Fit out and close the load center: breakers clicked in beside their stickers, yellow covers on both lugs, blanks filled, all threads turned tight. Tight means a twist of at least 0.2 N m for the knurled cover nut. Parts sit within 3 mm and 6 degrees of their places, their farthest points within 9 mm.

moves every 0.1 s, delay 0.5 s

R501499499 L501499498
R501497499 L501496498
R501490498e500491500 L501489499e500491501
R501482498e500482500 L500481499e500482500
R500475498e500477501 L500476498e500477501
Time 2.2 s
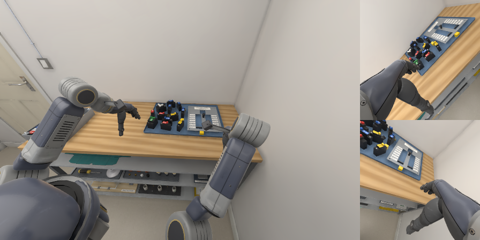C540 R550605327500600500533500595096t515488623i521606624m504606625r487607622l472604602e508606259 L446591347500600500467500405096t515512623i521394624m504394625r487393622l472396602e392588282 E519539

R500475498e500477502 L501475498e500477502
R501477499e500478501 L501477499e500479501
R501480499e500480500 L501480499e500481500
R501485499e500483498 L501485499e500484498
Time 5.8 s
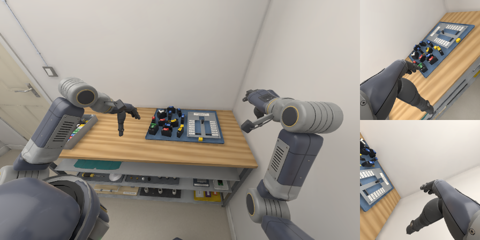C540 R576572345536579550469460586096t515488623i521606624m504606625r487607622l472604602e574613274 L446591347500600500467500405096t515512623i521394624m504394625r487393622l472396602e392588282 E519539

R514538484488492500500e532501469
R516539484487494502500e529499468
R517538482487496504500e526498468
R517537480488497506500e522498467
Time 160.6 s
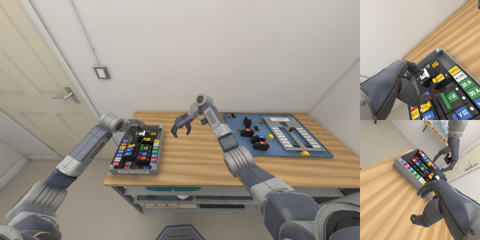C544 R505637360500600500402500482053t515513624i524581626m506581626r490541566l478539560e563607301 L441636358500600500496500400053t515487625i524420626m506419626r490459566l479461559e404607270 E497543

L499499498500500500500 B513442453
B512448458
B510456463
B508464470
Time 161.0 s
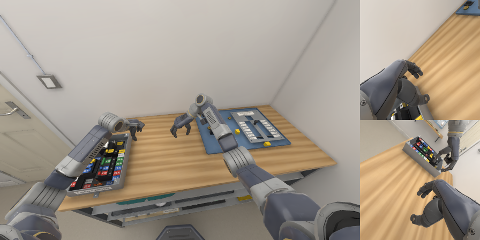C544 R504637360500600500402500482053t515513624i524581626m506581626r490541566l478539560e562607300 L441635358500600500496500400053t515487625i524420626m506419626r490459566l479461559e403607270 E497543

B507473477
B505483485
B502493494
hold
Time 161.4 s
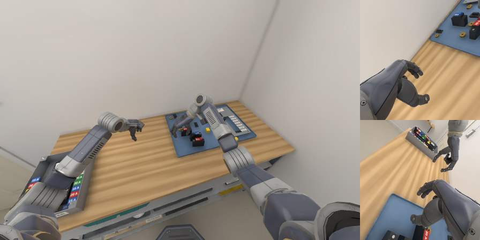C544 R504637360500600500402500482053t515513624i524581626m506581626r490541566l478539560e559607300 L440635358500600500496500400053t515487625i524420626m506419626r490459566l479461559e401607269 E497543

hold
hold
hold
hold
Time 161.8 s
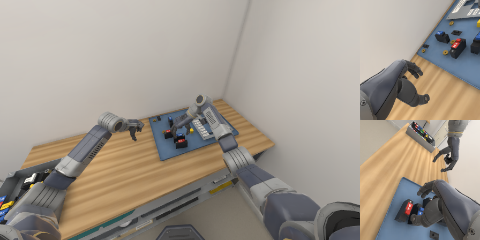C544 R503637360499600500402499482053t515513624i524581626m506581626r490541566l478539560e556607300 L440635358500600500496500400053t515487625i524420626m506419626r490459566l479461559e397607267 E497543

hold
hold
hold
R500509498
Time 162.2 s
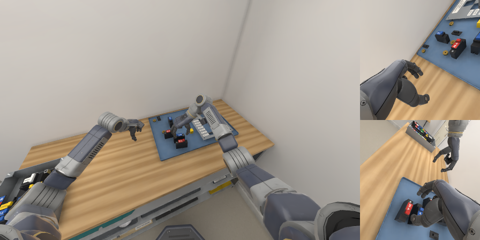C544 R504637360500600500402500482053t515513624i524581626m506581626r490541566l478539560e558607301 L441635358501600500496500400053t515487625i524420626m506419626r490459566l479461559e400607268 E497543

R501521498
R502530499
R502532499
R501525499
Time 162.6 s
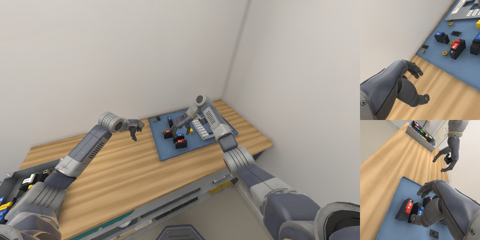C544 R504637360500600500402500482053t515513624i524581626m506581626r490541566l478539560e557607301 L440635358500600500496500400053t515487625i524420626m506419626r490459566l479461559e399607267 E497543

R500516498
R500507498
hold
hold
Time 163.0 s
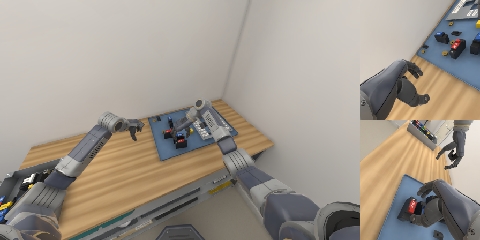C544 R504647360500600500402500482053t515513624i524581626m506581626r490541566l478539560e557610299 L440635358500600500496500400053t515487625i524420626m506419626r490459566l479461559e399607268 E497543

hold
Rt500505500i500495500m500495500
hold
Rt500505500i500495500m500495500
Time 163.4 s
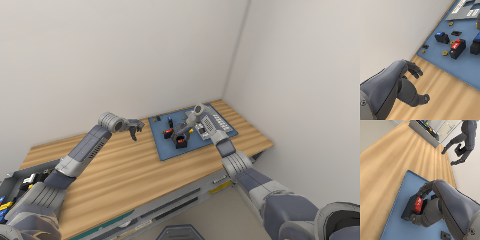C544 R504653360500600500402500482053t515513624i524580626m506580625r490541566l478539560e556611298 L440635358500600500496500400053t515487625i524420626m506419626r490459566l479461559e399607268 E497543

Rt500505500i500494500m500495500
Ri500494500m500495500
Rt500505500i500494500
R502502499t500505500m500500499
Rt501518496i499491498m500491497r500500499l501500499
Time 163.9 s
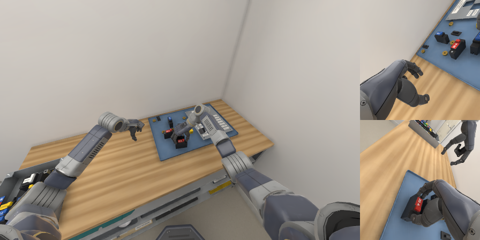C544 R504653360500600500402500482048t515515625i524578626m506577625r490541566l478539560e556611298 L440635358500600500496500400053t515487625i524420626m506419626r490459566l479461559e399607268 E497543

Rt503536489i498481495m499482494r500500497l501500497
Rt506548479i497474491m499475490
R501497499i497475492r500500497 L506499500500503500500
R501489499t505546480i497474492m499475490r500500497l501500498 L515500502500508500500
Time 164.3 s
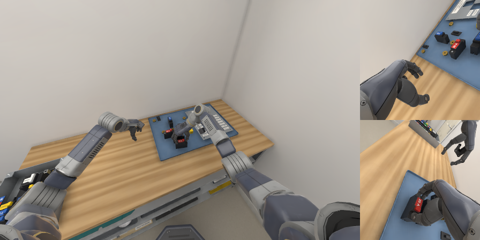C544 R504653360500600500402500482042t515517625i524574626m506574625r490541566l478539560e556611298 L440635358500600500496500400053t515487625i524420626m506419626r490459566l479461559e399607268 E497543

R501474499t504541484i497477493m499478491l501500498 L527500505500515500500
R501459499t503534488i498481495m499482494r500500497l500500498 L539500507500522500500
R505452501500503500500t502526493i498485497m499486496r500500497l500500498 L546500509500526500500
R512452505500506500500t501518496i499489498m499490498l500500498 L547500510501527500500e514487527
R524463512500511500500t501513497i499492498m500492498r500501497l500501498 L548500510501527500500
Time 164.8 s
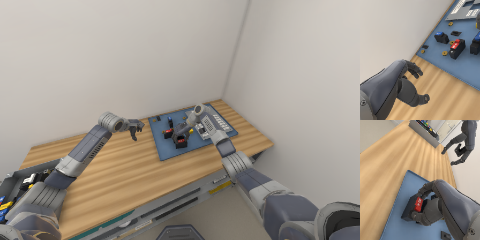C544 R504652360500600500402500482037t515520624i524573625m507573625r490541563l479539557e557610298 L442635358500600500492500400053t515487625i524420626m506419626r490459566l479461559e400607269 E497543

R536479519500517500500t501510498i499493499m500493499l500501498 L548500509500527500500
R545493523500521500500t501508499i500495499m500495499 L549500509500528500500
R548498525500523500500t501514498i499493499m500492498r499501499l500501499 L548500509501528500500
R547499524500523500500t502525494i499488497m500488496r499501500l500501500 L547501509501527499500
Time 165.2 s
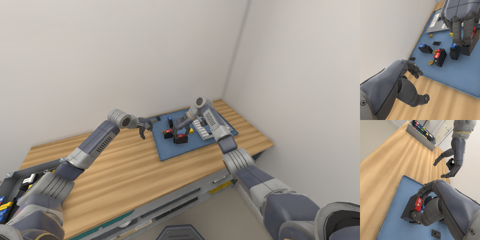C544 R506635361500600500401500485038t515520624i524573626m506573625r490540559l479539554e558606301 L459636362500600499460499409053t515487625i524420626m506419626r490459566l479461559e405603279 E497543

R545499524500522500500t503536489i498483496m499483494 L545501509500526499500
R538499521500519500500r500501500 L538500507500523500500
R528499515501514500500i498483496m499483494r500501499l500501499 L528499505501517500500
R517499508501509499500t503532490i498484496m500484494 L516499502501509499500
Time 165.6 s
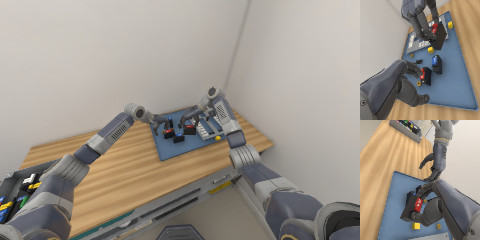C544 R521627370500600500401500511040t515517624i524572626m506572626r490541557l479540552e565604301 L480636367500600499426499433053t515487625i524420626m506419626r490459566l479461559e416598291 E497543

Rt502528492i499486496m500486495
Rt501523494i499488497m500488496 L499499498501501500500
R498498498t501519496i499490498m500490497
Rt501517497i499492499m500491498
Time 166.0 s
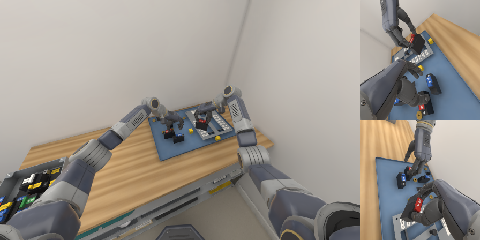C544 R539628380499600499409500541038t515519624i524572626m506572625r490542557l478541552e570603301 L497637371500600499407499464053t515487625i524420626m506419626r490459566l479461559e432592300 E497543

Rt501516498i499493499m499492498 L499500499
Rt501515498 L499501499
L499509499e502500501
Re503497501 L499519499
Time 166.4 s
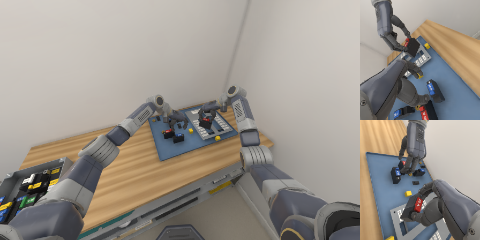C544 R542628382500600500411500546038t515518624i524572625m507572625r490543556l478542551e571603301 L500637372500600500405500469053t515487625i524420626m506419626r490459566l479461559e434592301 E497543

L499528499
L499532498
Rt501517496 L499527498
L499517498500499500500
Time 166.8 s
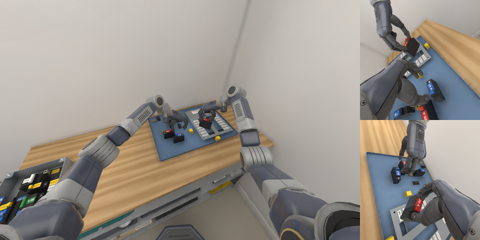C544 R542628382500600500411500546039t515518625i524572626m506572626r490543556l478542551e571603301 L500638372500600500405500469053t515487625i524420626m506419626r490459566l479461559e434592301 E497543

L500507498
Rt502523495i499489498m500489496
Rt502530492i499486496m500485494
Rt503532491i498484496m500484494
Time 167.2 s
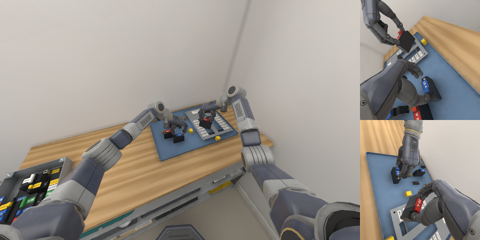C544 R542627382500600500411500546039t515518625i524572626m506572626r490543556l478542551e572602301 L500650372500600500405500469053t515487625i524420626m506419626r490459566l479461559e436597299 E497543

Ri498485496 Lt500496500i500504500m500504500
L499501498t500493500i500505500m500505500
Rt502530492i499486497m499486495 Lt500494500i500505500
Rt502527493i499488497m499487495 Li500505500m500505500
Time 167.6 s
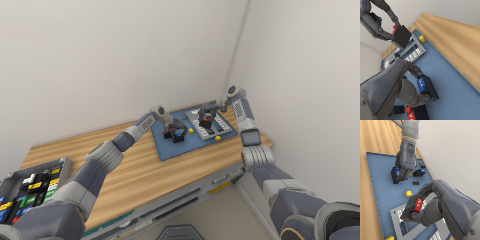C544 R542627382500600500411500546039t515518624i524572626m506572626r490543556l478542551e572602301 L500653372500600500405500468053t515487625i524420626m506420625r490459566l479461559e437598299 E497543

Rt502524495i499489498m499488497 Lt500495500i500505500m500505500
Rt502521496i499491498m500490497 Lt500495500
Rt501519496i499492498m500491497 Lt500498500i500501500m500501500
Rt501517497i499493498m500491497 Lt502480496i499509498m500508497r500500499l500500499
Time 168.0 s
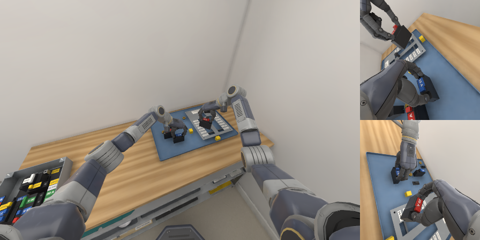C544 R542627382500600500411500546038t515518624i524571625m507571625r490543556l478542551e572602301 L500653372500600500405500469047t515485625i524423626m506423625r490459566l479461559e437597299 E497543

Rt501515498i499493499m500492498 L499500498t504462488i498518495m499517494r500500497l501500497
Rt502519496i499491498m499490497 L499493498t506450478i497525491m499523490
Rt502527494i499488498m499487496 L500483498t505454480i497524492m499522491r500500497
Rt502527493 L500469499t505456482i497525492m499523491r500500497l501500498
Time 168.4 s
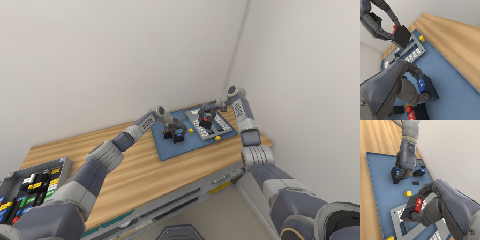C544 R542627382500600500411500546039t515518624i524572626m506572626r490543556l478542551e572602301 L500653372500600500405500468042t515483625i524427626m506427626r490459566l479461559e437597299 E497543

L500458498500501500500t504462486i498522494m499520493l500500498e493481506
Rt502525494 L500453494500504500500t503468490i499518496m500516495r500500497l500500498
Rt502522495i499489498m500488496 L502455488500508500500t501476494i499514497m501512497r500500497l500500498
Rt501520496i499490498m500489497 L505469477500516500500t500483496i499510498m500509498l500499498
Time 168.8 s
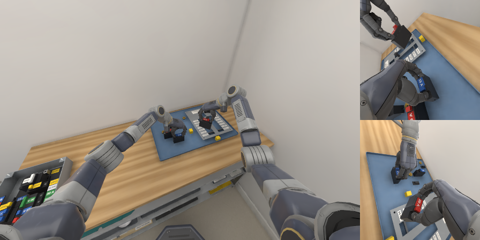C544 R542627382500600500411500546039t515518625i524572626m506572626r490543556l478542551e572602301 L500651372500600500405500468038t515480624i524428625m506428625r490459563l479461557e436597299 E497543

Rt501518496i499491498m500490497 L508484467500524500500t500488497i499508498m500507498r500499497l500499498
Rt501516497i499492498m500491497 L509496461500528500500t500490498i500507499m500506498l500499498
Rt501515497i499493498m500492497 L509500461500529500500t501491499i500506499
L509501462499528500500t501483497i499509499m500508498r499498500l500499499e507500502
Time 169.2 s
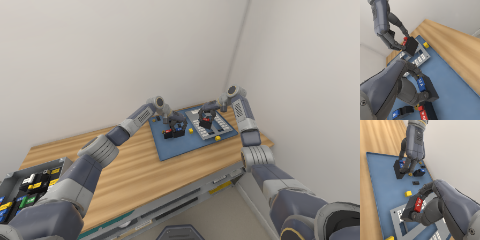C544 R542627382500600500411500546038t515519624i524572626m506572626r490543556l478542551e572602301 L500634370500600500404500472038t515480625i524427626m506428625r490460560l479461555e433589302 E497543

Rt502521495i499491498m499490496 L508501464499527500500t503470493i498514497m499514496r499499501l500499501e507498502
Rt502528493i499487497m499486495 L506501472500521500500t504458485i497520494m499519493r499499500l500499500
Rt503535490i498484496m499483494 L504500481500514500500t504461486m499518493
Rt504537488i498482495m499482493 L502500490499507500500t503465489i498518495m499517494r500499499
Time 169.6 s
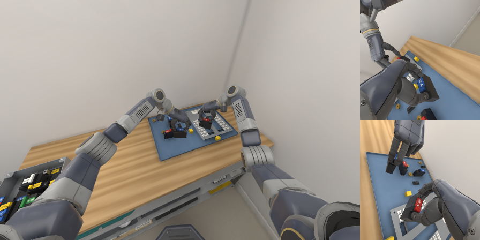C544 R542627382500600500411500546039t515518624i524572626m507572626r490543556l478542551e572602301 L504628357500600501400500508040t514482624i524428625m507428625r490459557l479460552e433590301 E497543

Lt503469491i499516496m499515495l500500499
Rt503533490i498484496m500483494 Lt503475494i499513497m499513496r500499499
Rt503530492i498485497m500485495 Lt502481496i499510498m500510497
Rt502525494i499488498m500487496 Lt502485497i499508498m500507498
